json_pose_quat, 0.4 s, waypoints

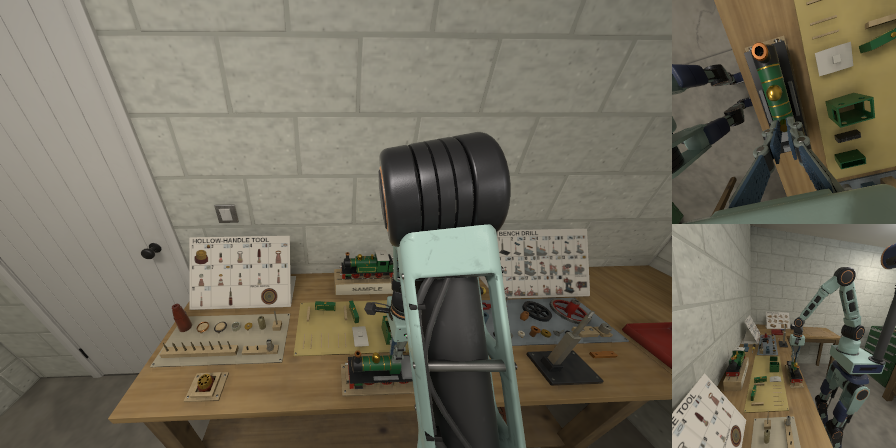R 394 -52 125, 0 -2 -100, 100 0 1, 12. Base. Camera 11 132 760, 88 -3 -48, -3 -100 0
{"arm": {"position": [0.394, -0.052, 0.125], "rotation": [0.010, 0.708, 0.706, -0.007], "gripper": 0.012}, "base": [0.000, 0.000, 0.000]}

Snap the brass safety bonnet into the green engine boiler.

{"arm": {"position": [0.394, -0.051, 0.126], "rotation": [0.010, 0.708, 0.706, -0.006], "gripper": 0.023}}
